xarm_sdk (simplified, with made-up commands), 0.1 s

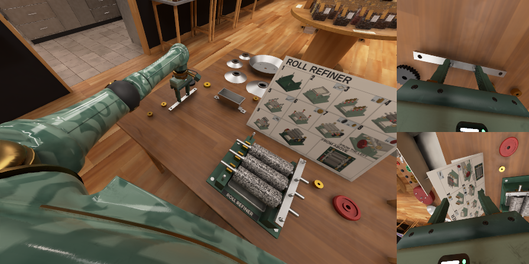R 528 -375 1147, 33 0 -94, -91 26 -32, 68. L 635 327 852, 1 0 -100, -97 24 -1, 59. Base. Camera 151 29 1320, 53 23 -82, 40 -92 0
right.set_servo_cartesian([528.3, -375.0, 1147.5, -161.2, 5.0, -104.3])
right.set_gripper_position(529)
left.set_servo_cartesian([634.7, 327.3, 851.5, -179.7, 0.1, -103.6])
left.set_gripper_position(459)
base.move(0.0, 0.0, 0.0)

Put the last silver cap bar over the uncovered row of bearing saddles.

right.set_servo_cartesian([527.6, -375.2, 1147.7, -161.1, 5.0, -104.3])
left.set_servo_cartesian([634.3, 326.9, 870.9, -179.6, 0.1, -103.7])
left.set_gripper_position(381)
base.move(0.1, 0.2, 0.0)
